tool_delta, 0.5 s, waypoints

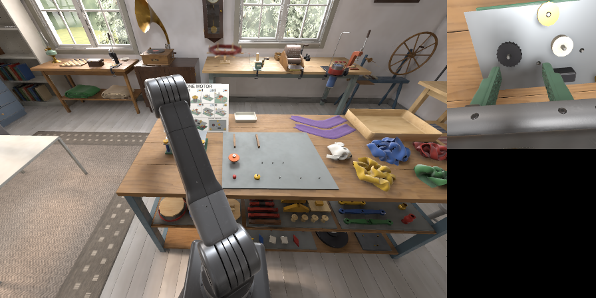R -251 552 782, 0 100 -1, 100 0 -3, 54. Base. Head 3 41. Camera 679, 0 66 75, 100 0 0

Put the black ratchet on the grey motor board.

R511481500501500500500 B500500500 E499500
